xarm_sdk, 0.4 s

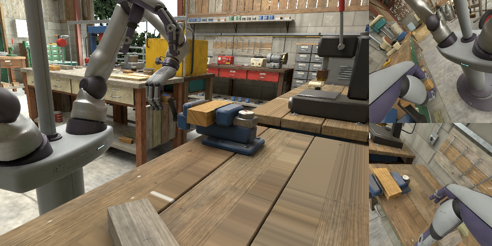R 446 -128 1149, 0 0 -100, 99 13 0, 106, tips 16 -12 136, 28 115 137, 5 116 138, -18 116 134. L 334 154 941, 0 0 -100, 26 96 -1, 0, tips 17 -47 136, 23 -58 138, 6 -55 137, -12 -54 133. Camera 730 -726 1154, -29 92 -27, 95 31 3
right.set_servo_cartesian([445.6, -128.0, 1148.6, 180.0, -0.1, 97.5])
right.set_gripper_position(850)
right.move_thumb(16.4, -12.1, 135.7)
right.move_index(28.4, 114.7, 137.3)
right.move_middle(5.5, 115.8, 137.9)
right.move_ring(-17.6, 115.8, 133.9)
left.set_servo_cartesian([333.8, 154.2, 940.9, -179.6, -0.2, 164.7])
left.set_gripper_position(0)
left.move_thumb(16.6, -47.4, 135.9)
left.move_index(23.0, -57.9, 137.8)
left.move_middle(5.5, -54.5, 137.2)
left.move_ring(-12.0, -53.7, 132.8)

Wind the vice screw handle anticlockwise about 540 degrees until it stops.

right.set_servo_cartesian([445.6, -128.1, 1148.5, 180.0, 0.0, 97.5])
left.set_servo_cartesian([344.6, 195.0, 950.4, -179.7, -0.2, 164.6])
left.set_gripper_position(4)
left.move_thumb(18.5, -65.8, 127.9)
left.move_index(22.0, -42.9, 131.8)
left.move_middle(5.5, -49.6, 135.2)
left.move_ring(-12.4, -52.9, 132.4)
